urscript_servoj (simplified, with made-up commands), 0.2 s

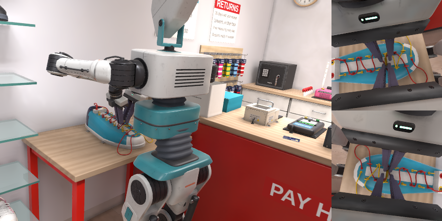R joints 95 34 -112 112 82 -54 -18, 430 -55 882, 13 28 -95, 98 11 16, 20. L joints 89 24 -106 110 72 -55 5, 426 -19 881, 18 -33 -93, -98 -10 -16, 8. Torso joints 387. Base. Camera -769 788 1357, 70 -67 -26, -67 -74 10
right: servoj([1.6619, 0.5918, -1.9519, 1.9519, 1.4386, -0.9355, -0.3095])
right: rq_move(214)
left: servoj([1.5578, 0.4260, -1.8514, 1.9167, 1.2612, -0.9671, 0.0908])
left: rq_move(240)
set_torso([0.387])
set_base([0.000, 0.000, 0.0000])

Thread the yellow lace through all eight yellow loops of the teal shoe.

right: servoj([1.6618, 0.5916, -1.9517, 1.9526, 1.4373, -0.9358, -0.3061])
right: rq_move(254)
left: servoj([1.5577, 0.4259, -1.8515, 1.9183, 1.2602, -0.9674, 0.0930])
left: rq_move(245)
set_base([0.000, 0.000, -0.0003])
